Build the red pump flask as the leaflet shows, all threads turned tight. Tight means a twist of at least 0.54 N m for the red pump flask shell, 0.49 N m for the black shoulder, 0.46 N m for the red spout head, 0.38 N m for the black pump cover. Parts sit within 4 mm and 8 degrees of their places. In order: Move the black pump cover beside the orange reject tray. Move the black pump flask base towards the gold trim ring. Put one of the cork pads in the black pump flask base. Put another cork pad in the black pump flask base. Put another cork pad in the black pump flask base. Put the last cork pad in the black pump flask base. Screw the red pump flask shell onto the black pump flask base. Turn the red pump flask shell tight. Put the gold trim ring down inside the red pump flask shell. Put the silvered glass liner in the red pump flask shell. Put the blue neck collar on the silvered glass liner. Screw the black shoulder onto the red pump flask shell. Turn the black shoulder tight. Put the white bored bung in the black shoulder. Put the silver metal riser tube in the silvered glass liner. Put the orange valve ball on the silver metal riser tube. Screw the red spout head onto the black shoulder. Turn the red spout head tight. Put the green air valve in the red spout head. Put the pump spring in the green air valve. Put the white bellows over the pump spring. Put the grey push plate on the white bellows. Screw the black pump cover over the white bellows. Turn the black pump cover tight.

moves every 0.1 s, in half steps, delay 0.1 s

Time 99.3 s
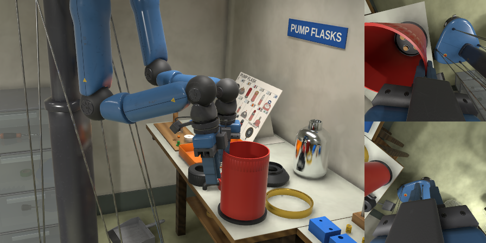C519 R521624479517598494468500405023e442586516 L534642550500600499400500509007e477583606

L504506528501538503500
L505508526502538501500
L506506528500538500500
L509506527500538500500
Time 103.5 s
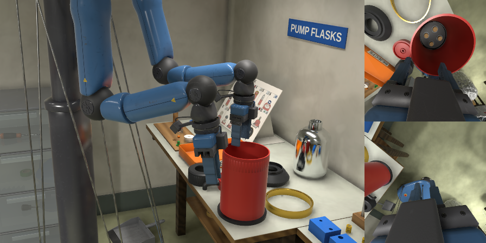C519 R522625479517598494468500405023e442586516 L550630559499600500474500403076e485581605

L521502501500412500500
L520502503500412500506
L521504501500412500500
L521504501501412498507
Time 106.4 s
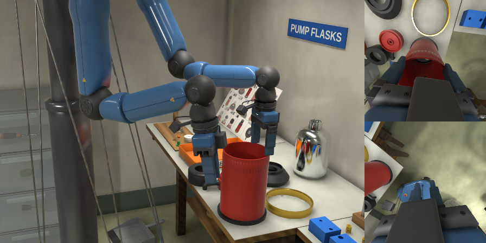C519 R521624479517598494468500405023e442586516 L565632551501600500519500402094e499574596

L493534484500540504500
L492534486500538504500
L491534485501538503500
L490534486501540503500
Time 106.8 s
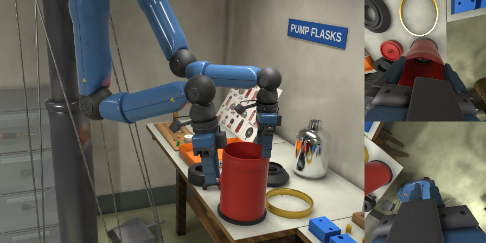C519 R521624479517598494468500405023e442586516 L565632546502600500487500401094e500572593

L487534487500540504500
L487534487500540504500
L486534489500540504500
L483536489502540504500
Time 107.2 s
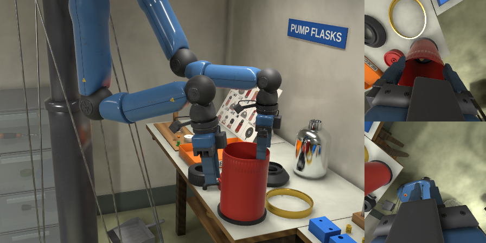C519 R521624479517598494468500405023e442586516 L565633543501600499461500408094e501571591

L483534489502540504500
L483536494502538504500
L483536494502538504500
L480534495502540504500
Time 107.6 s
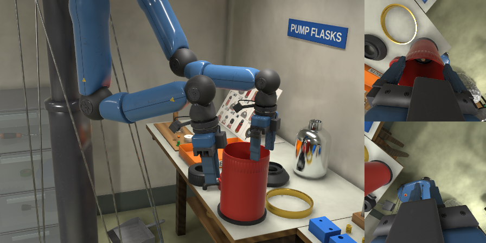C519 R521624479517598494468500405023e442586516 L562633539501600499434500425094e500571590

L479534496502540504500
L478534498502540504500
L478534498502540504500
L478534501503540502500
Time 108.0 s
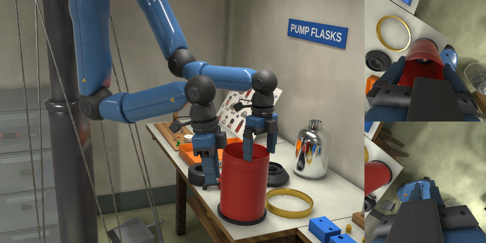C519 R521624479517598494468500405023e442586516 L559633536501600499415500447094e499571589

L477536502503540502500
L478536505505540503500
L478536505505540503500
L477534507503540502500
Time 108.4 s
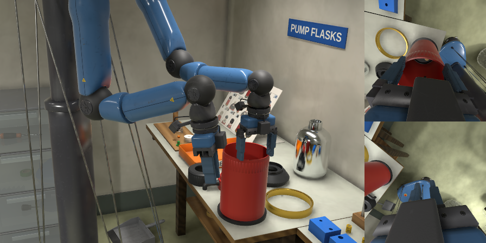C519 R521624479517598494468500405023e442586516 L556633535501600499404500471094e497572589

L478534510503540502500
L478536510504540500500
L478536512504540500500
L480534513504540500500
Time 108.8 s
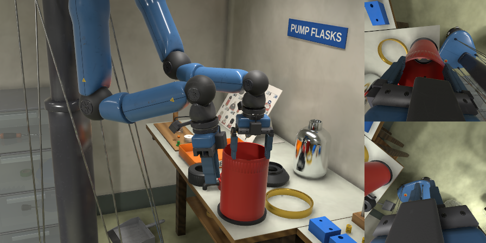C519 R521624479517598494468500405023e442586516 L552633534500600498400500500094e495574590

L479534515504540500500
L481534516504540500500
L482536517504540500500
L484536518504538500500
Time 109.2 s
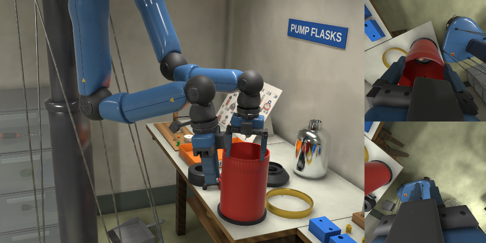C519 R521624479517598494468500405023e442586516 L548633535500600499404500529094e492575591

L486534519503534499500
L488534519503530499500
L490534520503528499500
L490534520504530498500
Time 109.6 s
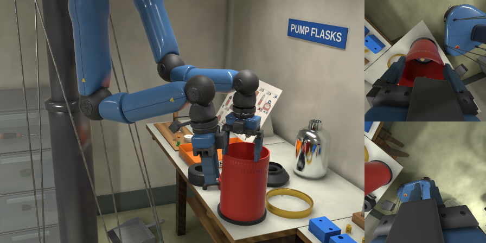C519 R521624479517598494468500405023e442586516 L545633536499600499414500550094e490577593

L490534520504530498500
L493532519503526499500
L497534517503518499500
L497534517503514499500
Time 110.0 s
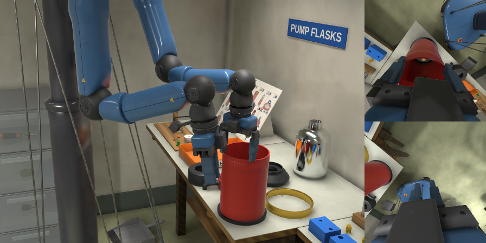C519 R521624479517598494468500405023e442586516 L543633537500600500423500564094e488577594

L499532516503514499500
L499532516503514499500
L499534516503514499500
L507502500500496500500
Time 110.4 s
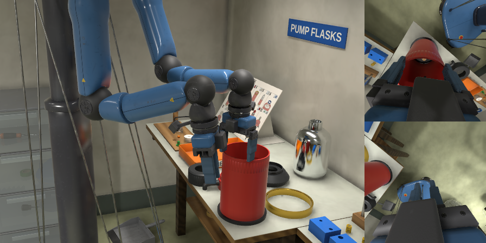C519 R521624479517598494468500405023e442586516 L543633538500600500427500569094e488578595

hold
hold
hold
hold
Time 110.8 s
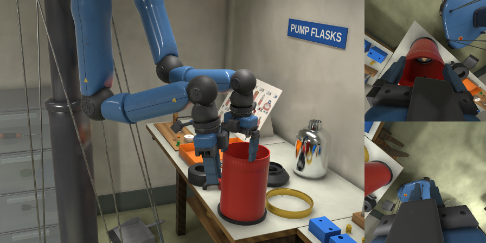C519 R522624479517598494468500405023e442586516 L544633538499600499425500566093e488578595

L499506502500502500500
L500510500
L497516501500506500500
L495522504500514500500
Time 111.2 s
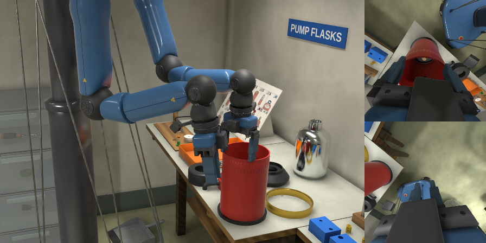C519 R521624479517598494468500405023e442586516 L544633537500600499426500567093e488578595

L491526506500522500500
L489528510500526500500
L490530513502526501500
L493530512500520500500
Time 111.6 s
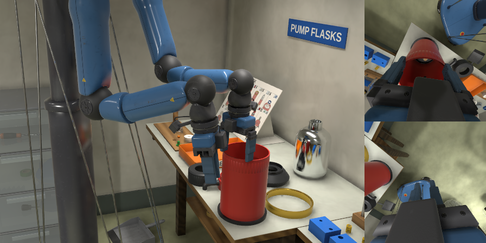C519 R521624479517598494468500405023e442586516 L542633538500600500437500577093e487578595

L504502500500500500500
hold
hold
hold
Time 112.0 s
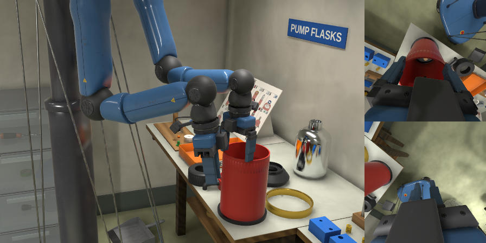C519 R522625479517598494468500405023e442586516 L543633538499600500435500576093e487578595

hold
L500498500
L501478503
L502456513500496500500
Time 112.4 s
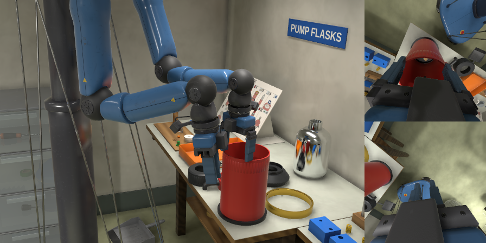C519 R522624479517598494468500405023e442586516 L543630539500600500435500576094e487578595

L503462544497468501500
L503480579494440501500
L503492601493424503500
L504498608493420503500
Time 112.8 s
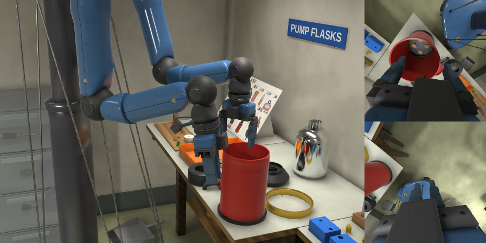C519 R522624479517598494468500405023e442586516 L544625553499600496411501547094e482582605

L505500609496420502500
L505500609496420502500
L506500607494420501500
L506500607496418500500
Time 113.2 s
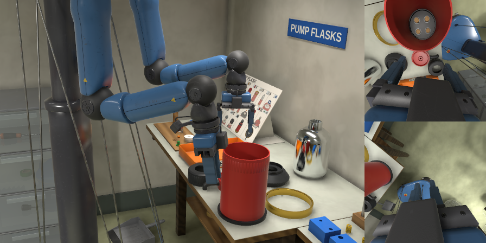C519 R522624479517598494468500405023e442586516 L545625580502600491402500479094e473585616

L507500610497416498500
L509500611498412496500
L509500611498410496500
L509500611498410496500
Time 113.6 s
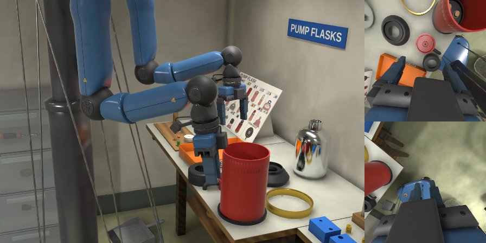C519 R521624479517598494468500405023e442586516 L546625601509599492430501429094e464586621

L509500611499410494500
L508500609499414494500
L507500591499428494500
L505500569499448497500
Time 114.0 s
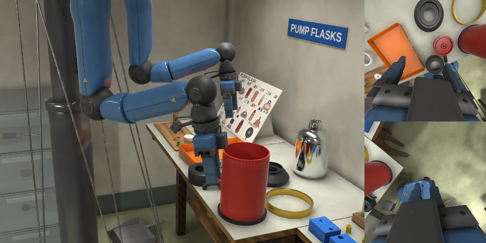C519 R521624479517598494468500405023e442586516 L547625624517599497485500401094e460586621

L503500537501472498500
hold
hold
L501500498500500500500
